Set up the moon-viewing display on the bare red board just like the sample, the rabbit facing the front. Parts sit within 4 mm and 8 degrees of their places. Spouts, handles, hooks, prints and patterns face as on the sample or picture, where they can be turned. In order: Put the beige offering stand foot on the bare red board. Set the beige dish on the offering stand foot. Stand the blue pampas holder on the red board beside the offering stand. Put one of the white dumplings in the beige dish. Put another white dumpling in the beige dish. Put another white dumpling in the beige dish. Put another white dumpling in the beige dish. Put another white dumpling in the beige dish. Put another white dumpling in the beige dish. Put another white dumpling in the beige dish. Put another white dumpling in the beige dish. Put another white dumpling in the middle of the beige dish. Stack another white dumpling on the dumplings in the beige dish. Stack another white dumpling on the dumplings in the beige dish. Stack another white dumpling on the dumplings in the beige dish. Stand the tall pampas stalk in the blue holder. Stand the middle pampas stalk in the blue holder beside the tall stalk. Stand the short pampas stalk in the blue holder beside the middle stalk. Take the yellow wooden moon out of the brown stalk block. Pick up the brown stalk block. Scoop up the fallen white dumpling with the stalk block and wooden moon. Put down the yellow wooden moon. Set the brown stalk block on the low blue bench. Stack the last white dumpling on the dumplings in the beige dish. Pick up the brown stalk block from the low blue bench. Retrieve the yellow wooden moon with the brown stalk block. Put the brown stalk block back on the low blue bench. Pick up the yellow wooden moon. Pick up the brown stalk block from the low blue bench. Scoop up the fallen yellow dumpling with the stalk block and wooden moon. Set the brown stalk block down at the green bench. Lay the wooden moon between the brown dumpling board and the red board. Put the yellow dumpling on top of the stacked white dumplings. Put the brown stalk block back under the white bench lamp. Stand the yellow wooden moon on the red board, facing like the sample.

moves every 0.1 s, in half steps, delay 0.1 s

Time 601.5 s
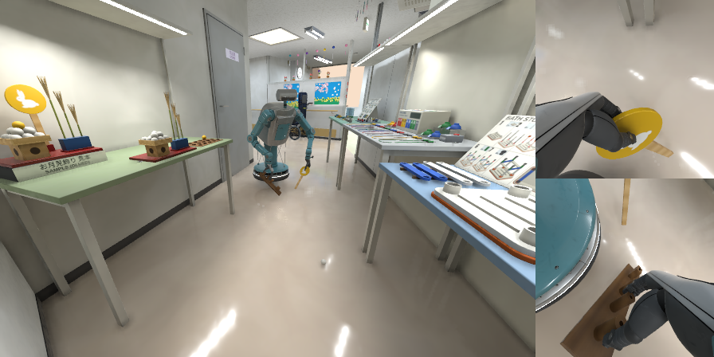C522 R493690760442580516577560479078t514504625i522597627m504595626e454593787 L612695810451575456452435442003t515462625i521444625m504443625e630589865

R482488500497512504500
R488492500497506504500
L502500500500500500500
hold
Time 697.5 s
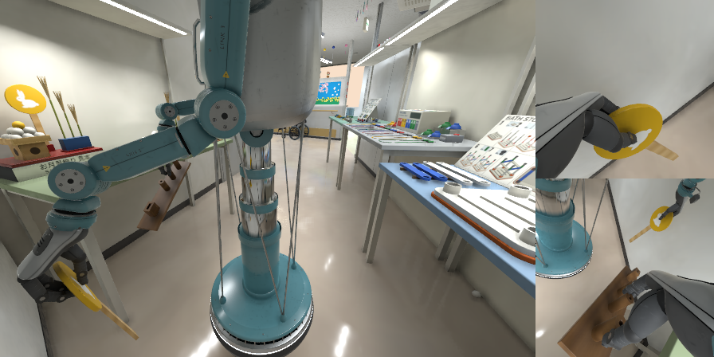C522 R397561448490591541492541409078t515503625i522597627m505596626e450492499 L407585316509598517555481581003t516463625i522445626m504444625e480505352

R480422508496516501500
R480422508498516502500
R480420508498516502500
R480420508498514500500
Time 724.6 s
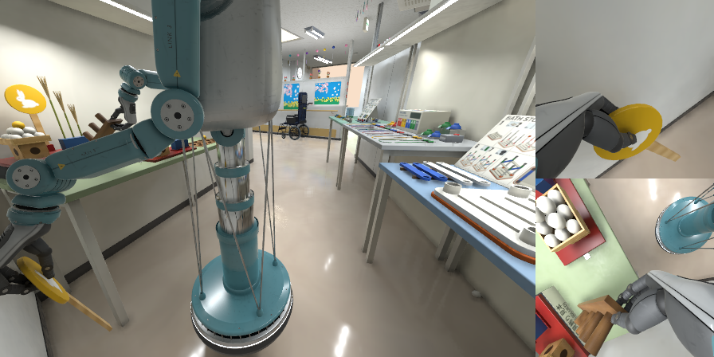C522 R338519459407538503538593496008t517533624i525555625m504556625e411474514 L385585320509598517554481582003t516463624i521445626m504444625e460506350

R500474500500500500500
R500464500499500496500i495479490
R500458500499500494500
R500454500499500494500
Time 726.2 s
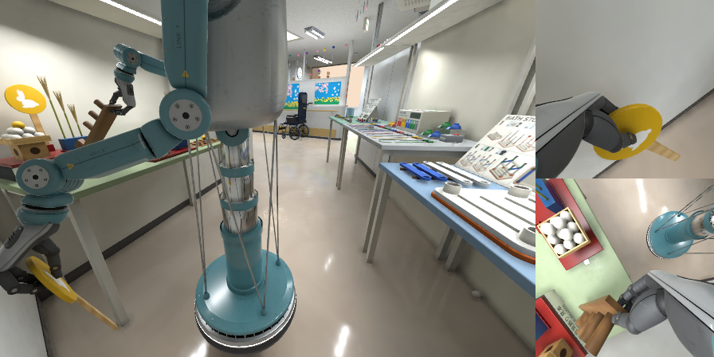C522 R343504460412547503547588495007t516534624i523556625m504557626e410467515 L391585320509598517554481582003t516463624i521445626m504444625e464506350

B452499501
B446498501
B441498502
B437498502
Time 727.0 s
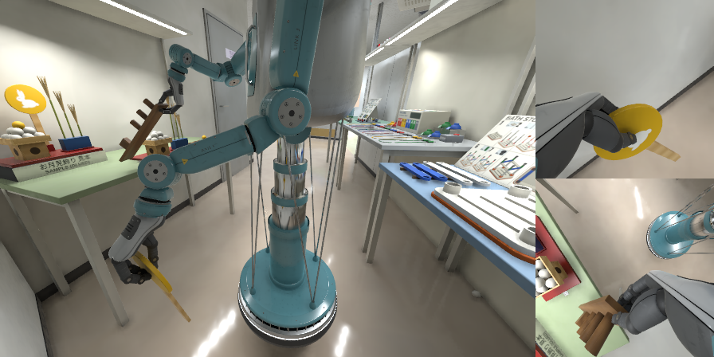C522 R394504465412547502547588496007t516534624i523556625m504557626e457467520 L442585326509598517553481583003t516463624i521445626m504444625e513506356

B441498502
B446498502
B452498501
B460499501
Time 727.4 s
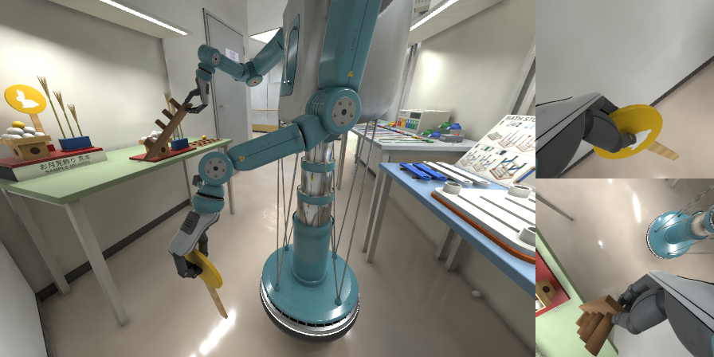C522 R419504468412547501547588496007t516534624i523556625m504557626e483467524 L468585329508598517553481583003t515463624i521445625m505444625e540506360

B470499501
B479499500
B489500500
hold
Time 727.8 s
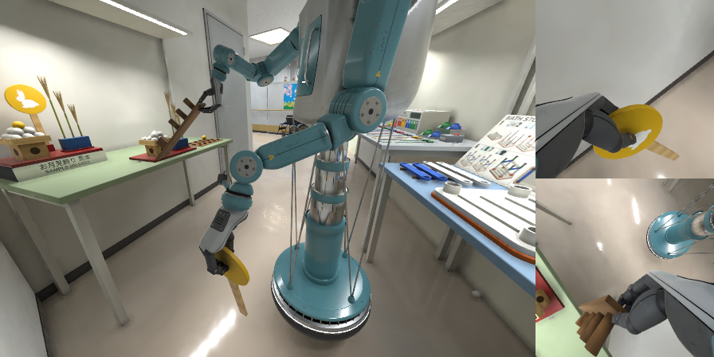C522 R431504470412547501547588496007t516534624i523556625m504557626e497467526 L481585331508598517553481583003t515463624i521445625m505444625e554506362

hold
hold
hold
Lt503479491i499515494
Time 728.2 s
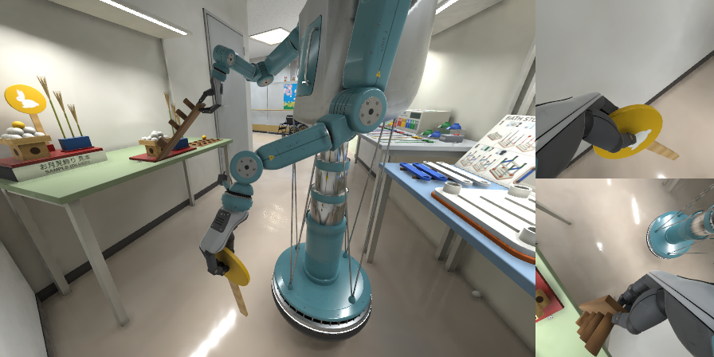C522 R431504469412547501547588496007t516534624i523556625m504557626e497467526 L480585331509598517553481583003t515463624i521445625m505444625e555506362

hold
hold
hold
hold
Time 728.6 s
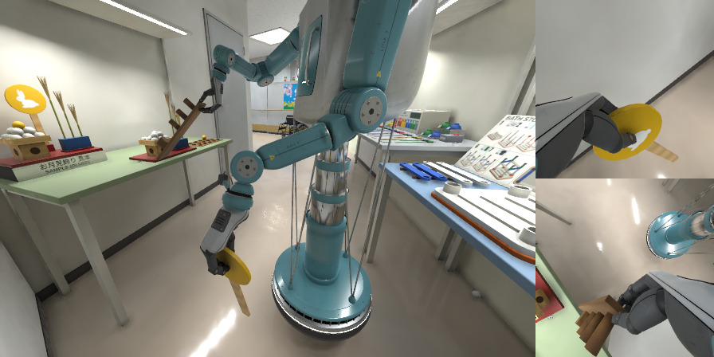C522 R431504469412547501547588496007t516534624i523556625m504557626e497467526 L480585331509598517553481583003t515463624i520445626m505444625e555506362

R504512503500502502500
R507528505500504500500
R512546511500506500500
R516560511498508500500
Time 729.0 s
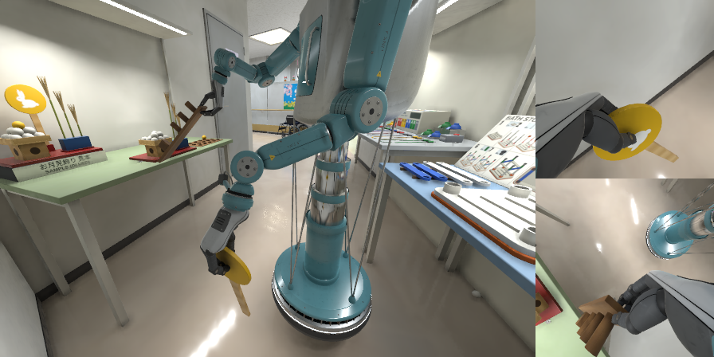C522 R432508470412548503547588495007t516534624i523555625m504557626e498468526 L480585331508598517553481583003t515463624i520445626m505444625e555506362

R520568514498508500500
R520570514500508498500
R518568514500510498500
R518568514498510498500
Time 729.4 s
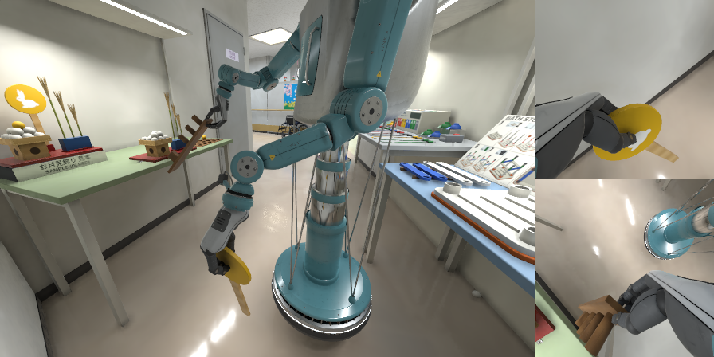C522 R436523473414550508549587492007t516534624i523555625m504557626e503473527 L480585331508598517553481583003t515463624i520445626m505444625e555506362

R520570514498508498500 Lm499506498
R520570514498508498500
R518568514498508500500
R518568514500508500500
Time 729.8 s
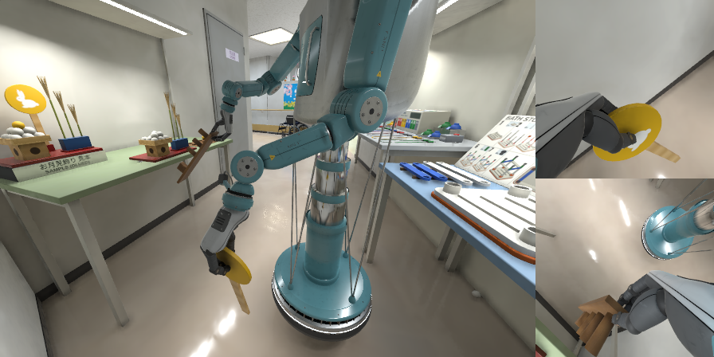C522 R439538477416552513551585487007t516534624i523555625m504557626e507477526 L480585331508598517553481583003t515463624i520444626m504444625e555506362

R518568514500510498500
R520568514498510498500
R518568514498508498500
R518566514500508498500
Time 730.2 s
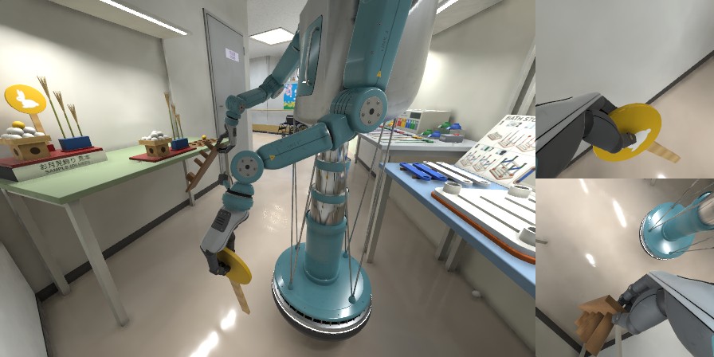C522 R443553480418555518552584483007t516534624i523555625m504557626e510482524 L480585331508598517553481583003t515463624i520444626m504444625e555506362

R514552511500506500500
R511534506500504500500
R505516503500502500500
hold
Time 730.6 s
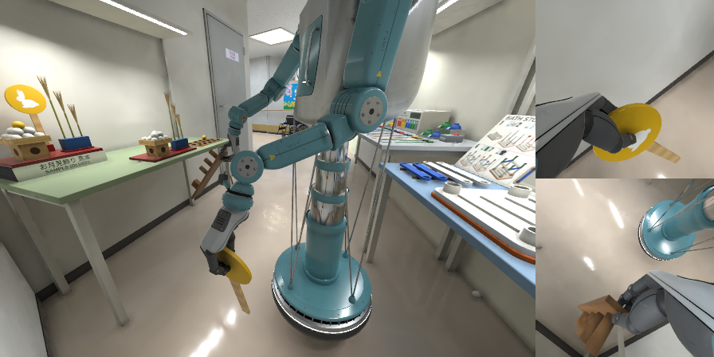C522 R446563482420556521553583480007t516534624i523555625m504557626e512485521 L480585331508598517553481583003t515463624i520444626m504444625e555506362

R500500500
Ri497479490m501490495
Lt502479492m501506497
B501500496
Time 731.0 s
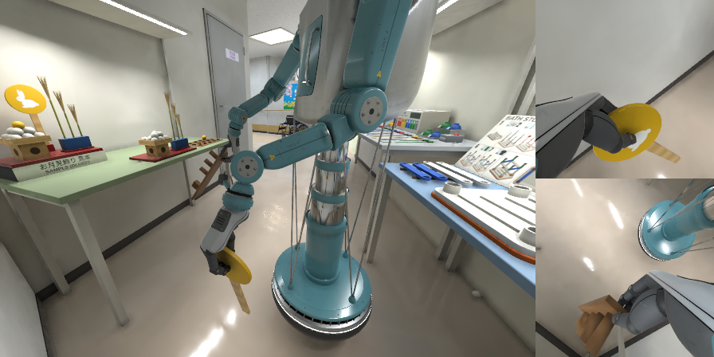C522 R446563482420557521553582480007t516534624i521556625m505556625e512485521 L480585331508598517553481583003t515463624i520444626m504444625e555506362

Ri499481492m500492497 B503499490
B505498482
B506497475
B508497468
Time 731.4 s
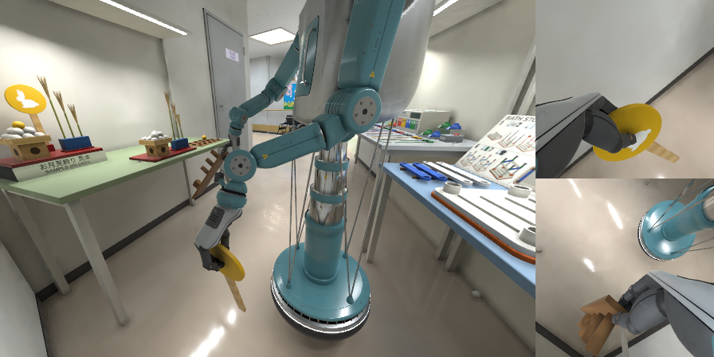C522 R447563487421557524552582478007t516534624i521556626m505557626e514485523 L475585335509598516556481581003t515463624i520445626m504444625e552506363

Rt503534484i498480491m500491496 B510496461
B512495454
B513495448
Rt503533484i497479490 B514494443
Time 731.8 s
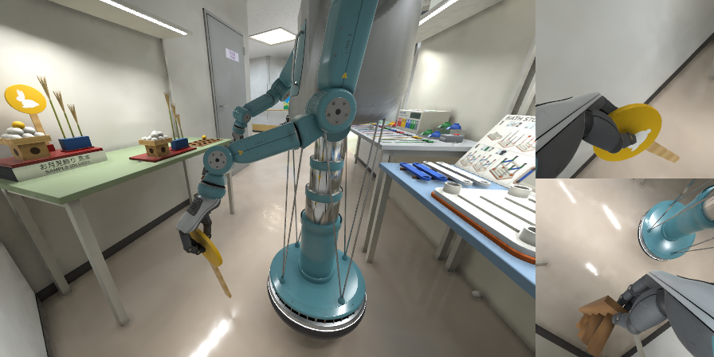C522 R451563503425557534549582472007t516534624i523555625m505557626e521485529 L460585348511598515566481573003t515463624i520445626m504444625e540506366

B515493438
Ri498480491 B517493433
Ri501483492m500492496 B518493429
B519492425
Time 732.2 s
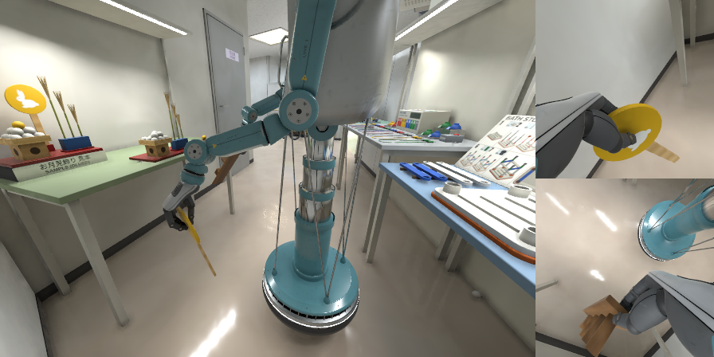C522 R461563527433557548543582463007t515534624i517556625m505556625e535485538 L440585373514598513579481559003t515463624i520445626m504444625e523506374

B519491423
B520491421
Rt504533484i499481492 B520491419
B520491417
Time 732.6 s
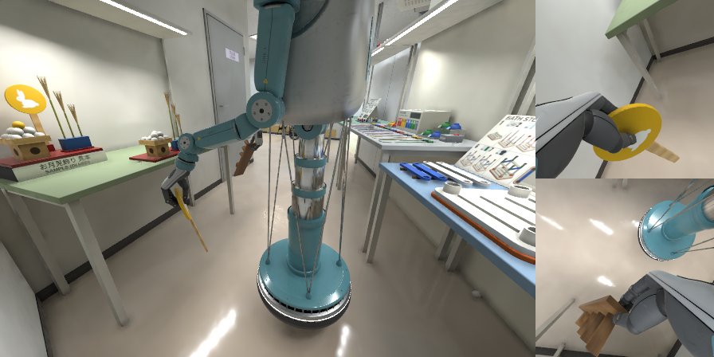C522 R479563552447557563533582454007t515534624i520556625m506557625e553485545 L422585407517598509590481538003t515463624i520445626m504444625e503506389

B520491417
Ri504483494 B520491418
B520491419
Ri502481492 B520491421
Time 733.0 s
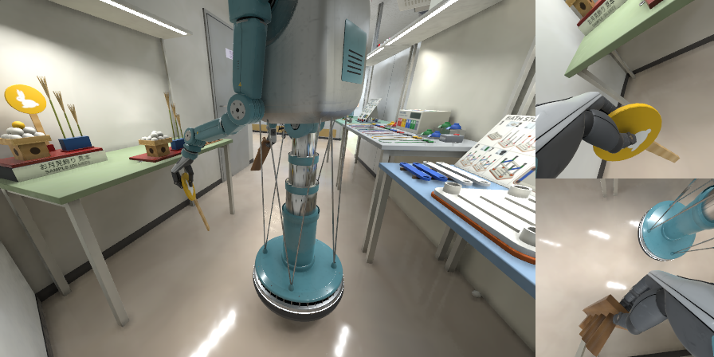C522 R505563573464557574520582447007t515535624i520557626m506557625e575485548 L413585448518598504597481514003t515463624i520445626m504444625e487506409

Ri499480491 B519492424
B518492427
B518492430
Ri504483494 B517493434
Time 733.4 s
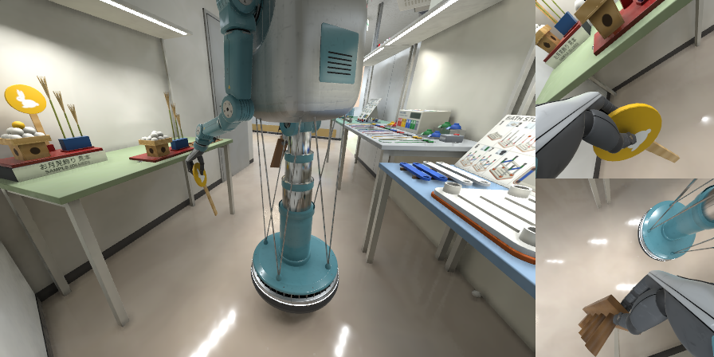C522 R532563586482557580507582444007t514534624i516556625m505557625e595485545 L414585485519598500598481491003t515463624i520445626m504444625e477506431

B515494439
Ri502482492 B514494444
Ri499480491 B513495450
B511496456
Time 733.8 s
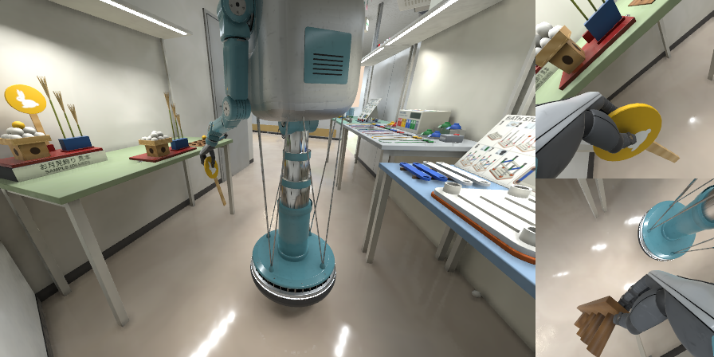C522 R555563591497557582497582443007t514535624i520556626m506558626e610485540 L421585514518598497595481474003t515463624i520445626m504444625e472506450

B509496463
Ri502482492 Lt501479492 B507497469
B506498476
B504498484
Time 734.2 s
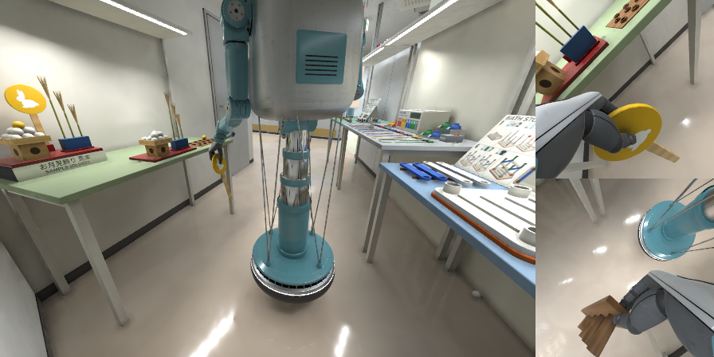C522 R570563593506557582490582444007t514535624i519556626m505557625e619485535 L427585530518598495591481463003t515463624i520445626m504444625e472506462

B502499492
B501501496
B500503494
B500506488
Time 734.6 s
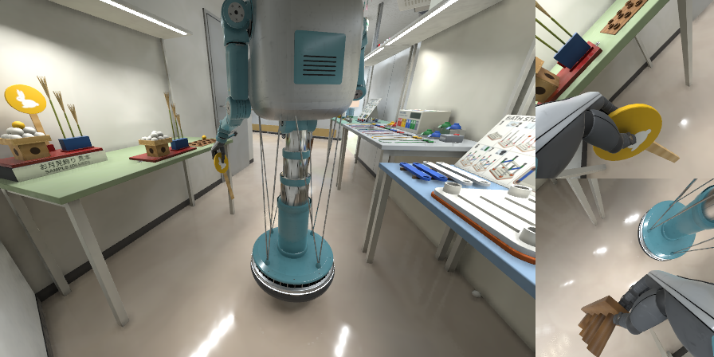C522 R573563592508557582489582444007t514535624i520556625m506557625e621485533 L429585534518598494590481461003t515463624i520445626m504444625e472506466

Rt506533483i500481491m499491496 B500509480
B501512473
B501516466
B501519460
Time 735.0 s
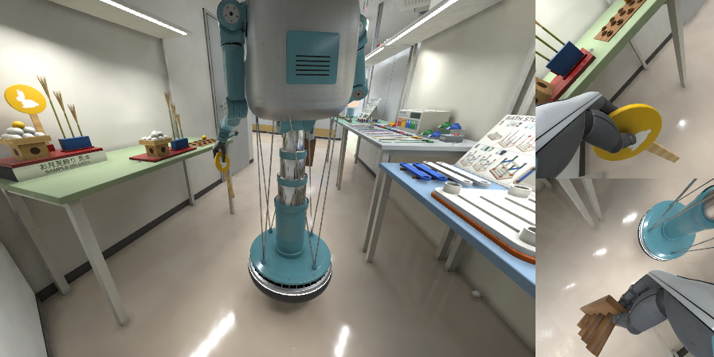C522 R577563589514557581485582445007t516535624i521556625m505557625e621485527 L429585540517598493587481455003t515463624i520445626m504444625e468506468

B501521454
B501524448
B502527442
B502529437
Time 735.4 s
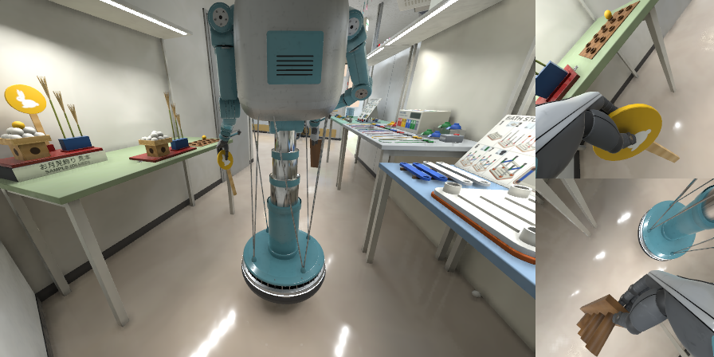C522 R585563579526557578477582448007t516535624i521557625m505557625e620485513 L432585553516598491580481443003t515463624i520445626m504444625e460506476

B502531433
B502533430
B503534426
B503535423
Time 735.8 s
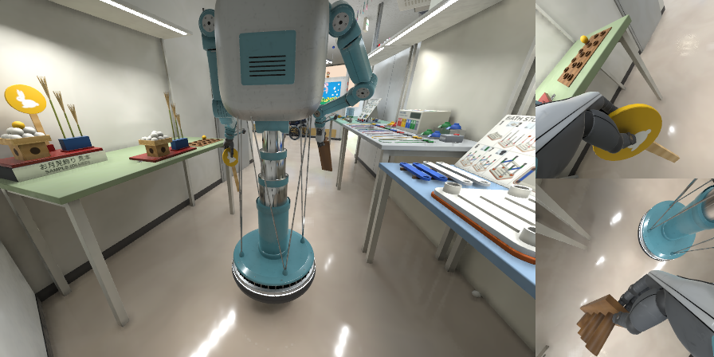C522 R594563564541557571467582454007t516535624i521557625m505557625e614485493 L438585570514598487566481427003t515463624i520445626m504444625e450506489

B503537420
B503538419
B503538418
B503538417
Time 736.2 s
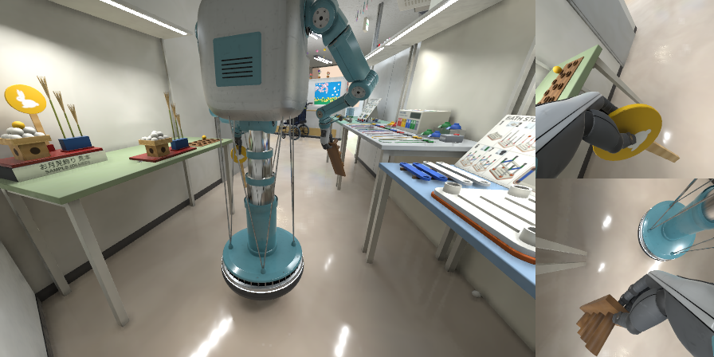C522 R600563544558557559457582463007t516535624i521557625m505557625e603485470 L451585589510598484546481413003t515463624i520445626m504444625e442506506

B503538417
B503538418
B503537419
B503536421
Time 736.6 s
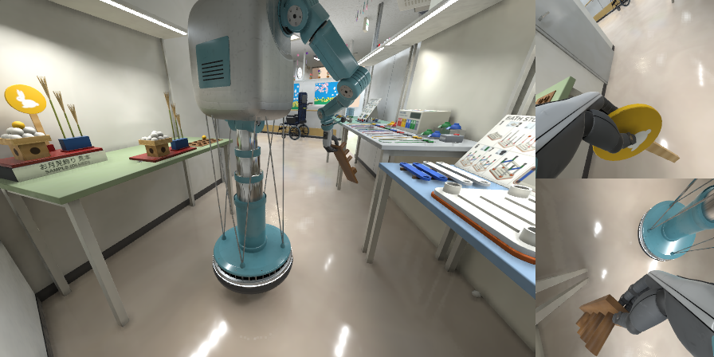C522 R601563523571557542449582476007t516535624i521557625m505557625e585485450 L468585603506598482523481404003t515463624i520445626m504444625e439506526

B503535424
B503534427
B503532430
B502530435
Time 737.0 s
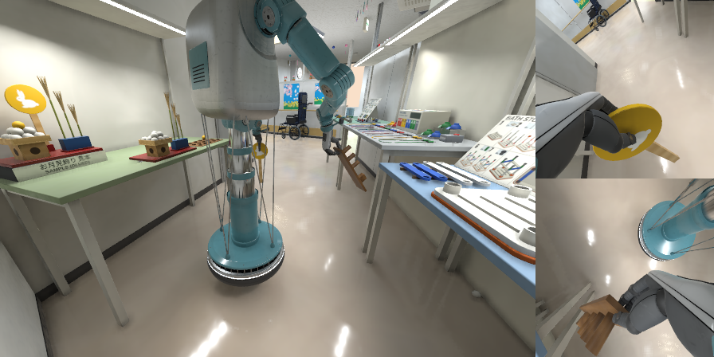C522 R597563504579557525445582488007t516535624i521557625m505557625e565485437 L486585613502598481500481402003t515463624i520445626m504444625e440506544

B502528440
B501526444
B501523450
B501520456
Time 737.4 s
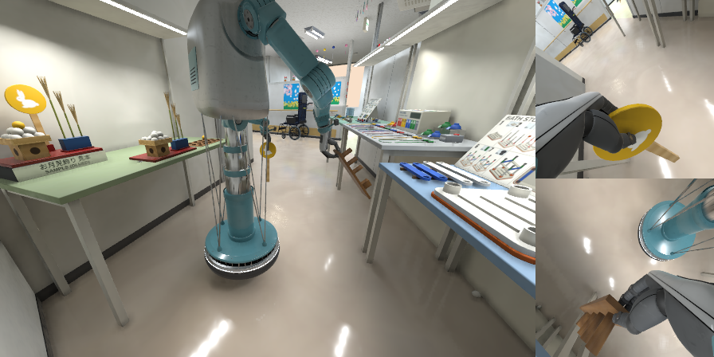C522 R591563490582557510443582498007t516535624i521557625m505557625e546485430 L502585617498598481482481403003t515463624i520445626m504444625e445506559

B501517462
B500515468
B500512476
B500508483
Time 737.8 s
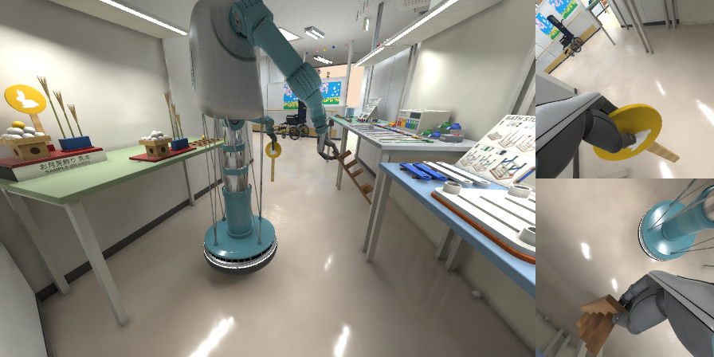C522 R586563482582557501443582505007t516535624i521557625m505557625e534485427 L512585618496598482472481406003t515463624i520445626m504444625e449506567

B500505489
hold
hold
hold
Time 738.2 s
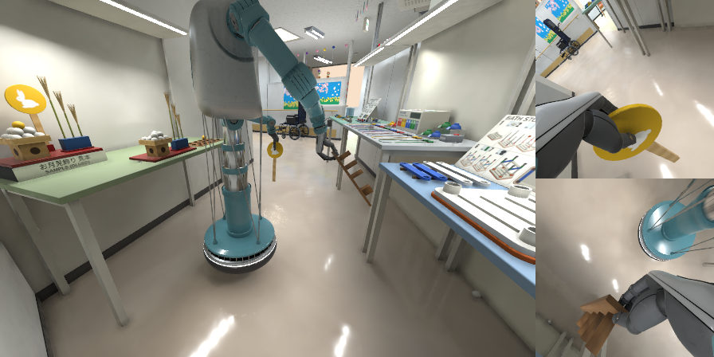C522 R585563480582557499444582506007t516535624i521557625m505557625e530485426 L514585618496598482469481407003t515463624i520445626m504444625e450506570

R500502500 L500502500
R500510500e502510498 L500512500e491512515
R498522500e505522497 L500522500e485524525
R498534500e505534497 L498534500e484536527
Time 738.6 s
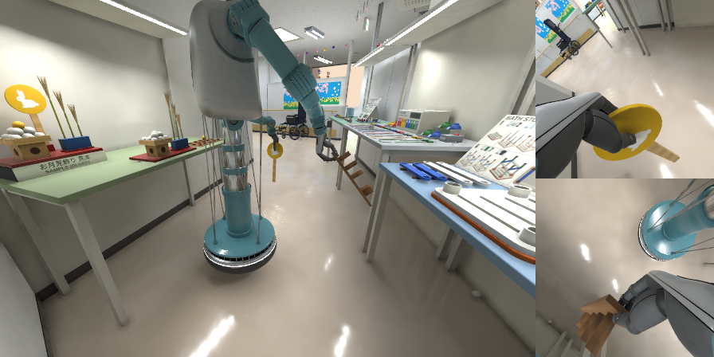C522 R585565480582557499444582506007t516535624i521557625m505557625e530486427 L514587618496598482469481407003t515463624i520445626m504444625e449506571

R500542500e504540499 L500542500e489540526
R500550500e504546501 L498552500e493542527
R500552500e504546501 L498554500e495540524
R500546500e504544501 L500548500e496540520
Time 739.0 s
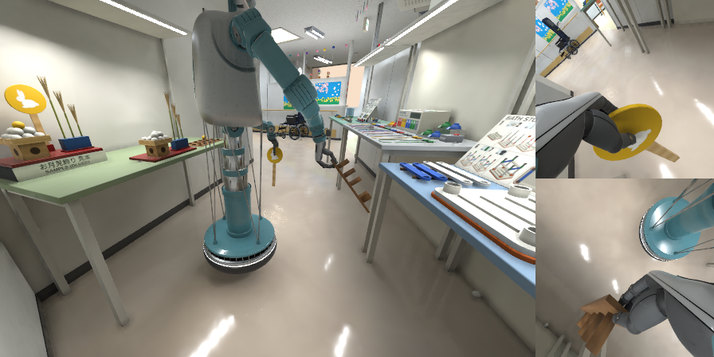C522 R585575480582557499444582506007t516535624i521557625m505557625e532494427 L514597618496598482469481407003t515463624i520445626m504444625e447514577

R500538500e505540497 L500538500e495540515
R500538500e505540497 L500538500e495540515
R500538500e505540495 L498538500e495540515
R500540498500500500500e505542497 L500540500e497540516
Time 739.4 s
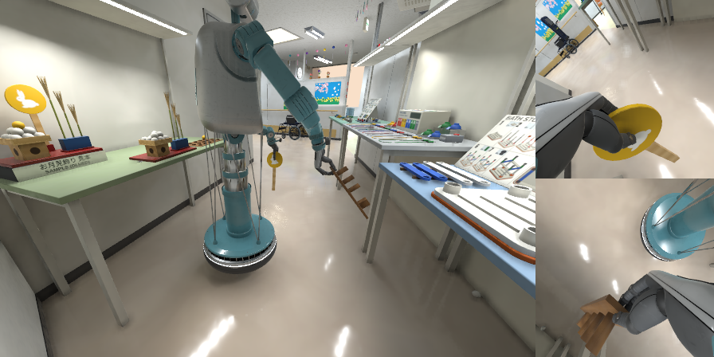C522 R585585480582557499444582506007t516535624i521557625m505557625e533503426 L514606618496598482469481407003t515463624i520445626m504444625e446523580

R500538498e505542495 L500540500500500502500e497540516
R498540500e505544497 L500542500e498542512
R498540502e505544497 L500542500e497542505
R500542500t503533484i498480492m500490496e507544497 L500542500e497542504
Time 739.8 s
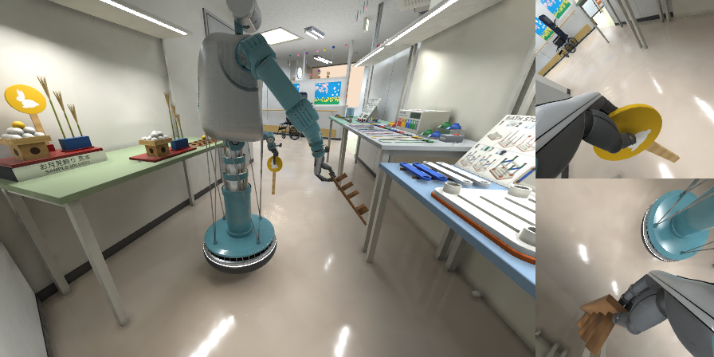C522 R585593480582557499443582506007t516535624i521557625m505557625e534512426 L514615618495598482470481407003t515463624i520445626m504444625e445531583

R500540500e507544497 L500542500e498542502
R500542500e505544497 L498544500e498542500
R500540500e507542497 L500540500e498542500
R500540500e507542497 L500540500e498542502
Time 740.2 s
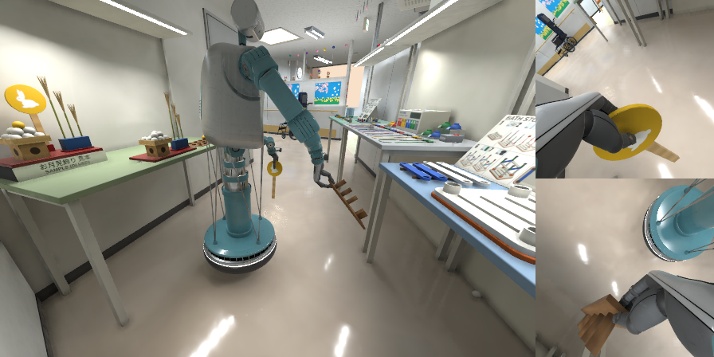C522 R585603480582557499443582506007t516535624i520557626m504557626e535521425 L514624618495598482469481407003t515463624i520445626m504444625e445540583

R500538500e507542495 L500540500e498542502
R502538500e507542495 L500540500e498542502
R500534500e507542493 L502534500500500498500e496542501
R500524500499500496500e508536491 L502526500e493538503
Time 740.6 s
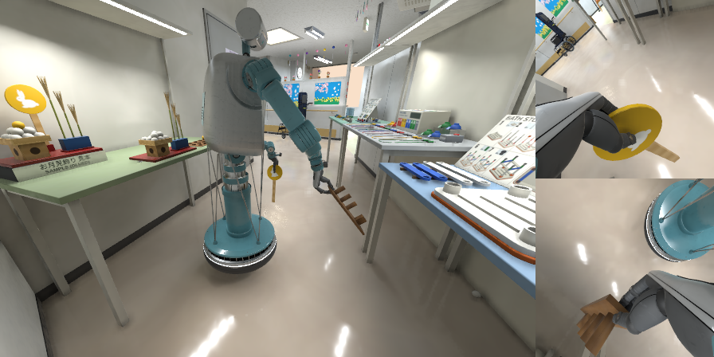C522 R585611480582557499443582506007t515535624i520557626m504557626e537530424 L514632618495598482469481407003t515463624i520445626m504444625e445549584

R502512500e505522493 L502514500e496524501
R502502500501500496500
hold
hold
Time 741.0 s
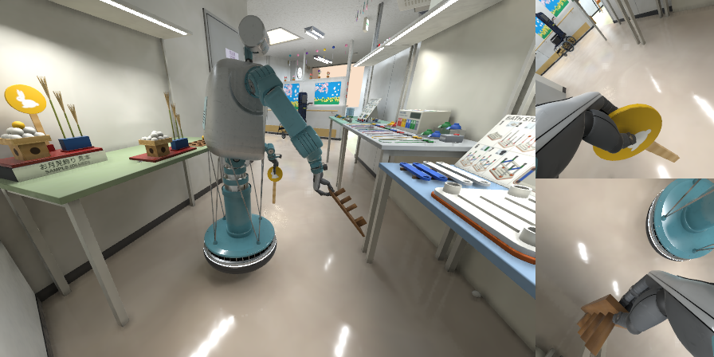C522 R585613480583556499444583506007t515535624i520557626m504557626e539535423 L514635619496598482469481407003t515463624i520445626m504444625e444555584

hold
hold
R498502500 L500502500
R498508500e502510500 L500510500e502510492
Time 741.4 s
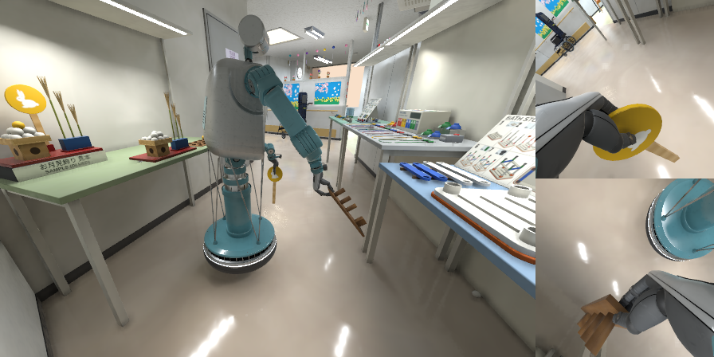C522 R585613480583556499444582506007t515535624i520557626m504557626e538535423 L514635618496598482469481407003t515463624i520445626m504444625e444555584

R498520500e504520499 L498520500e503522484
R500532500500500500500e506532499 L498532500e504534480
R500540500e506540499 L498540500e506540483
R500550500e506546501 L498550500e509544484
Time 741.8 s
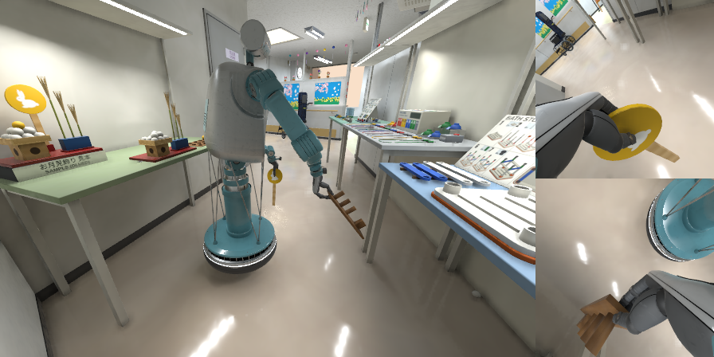C522 R585619480582557499443582506007t515535624i520557626m504557626e539538423 L514640618496598482469481407003t515463624i520445626m504444625e444559581

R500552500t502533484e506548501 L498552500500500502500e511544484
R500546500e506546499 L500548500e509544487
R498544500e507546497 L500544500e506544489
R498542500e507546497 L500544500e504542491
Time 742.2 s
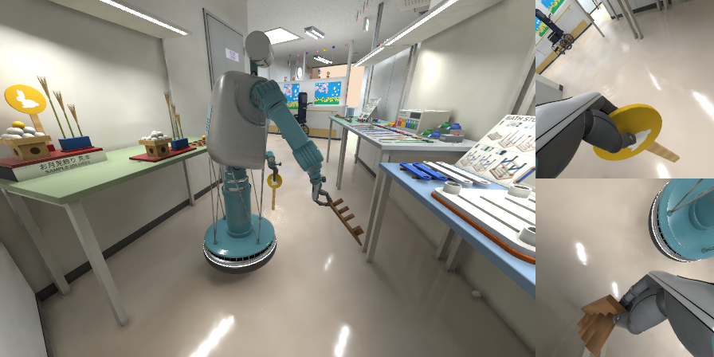C522 R585630480582557499443582506007t515535624i520557626m504557626e541548423 L514651618495598481469481407003t515463624i520445626m504444625e446568578

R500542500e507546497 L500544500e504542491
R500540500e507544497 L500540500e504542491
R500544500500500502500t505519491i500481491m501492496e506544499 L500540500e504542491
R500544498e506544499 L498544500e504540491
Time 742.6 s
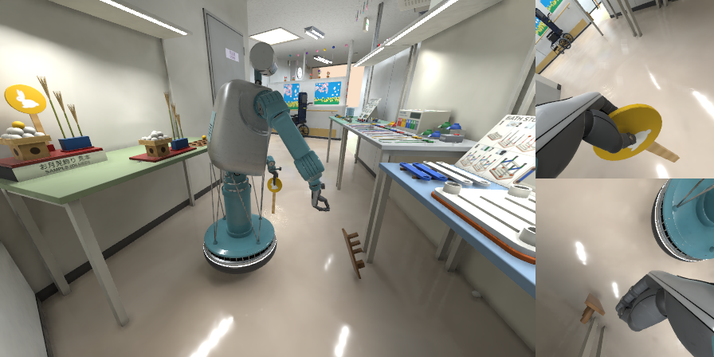C522 R585639480582557499443582506000t513547620i520552625m504552624e542557422 L514660618495598481469481407003t515463624i520445626m504444625e447577576

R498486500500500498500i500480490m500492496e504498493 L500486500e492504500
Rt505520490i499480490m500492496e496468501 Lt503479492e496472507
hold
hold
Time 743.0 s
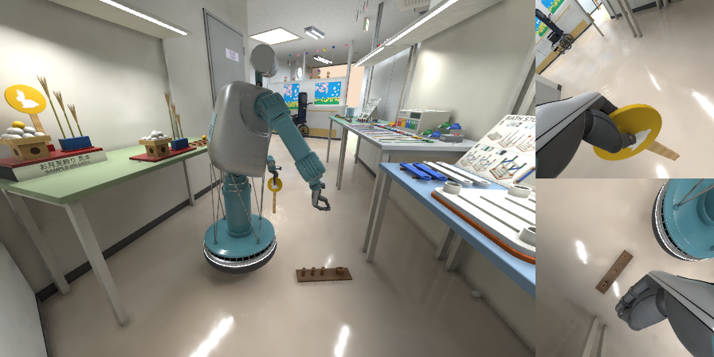C522 R585637480583556499444583506000t514547620i521551624m505551623e543558421 L514658618495598482469481407003t515463624i520445626m504444625e447579576

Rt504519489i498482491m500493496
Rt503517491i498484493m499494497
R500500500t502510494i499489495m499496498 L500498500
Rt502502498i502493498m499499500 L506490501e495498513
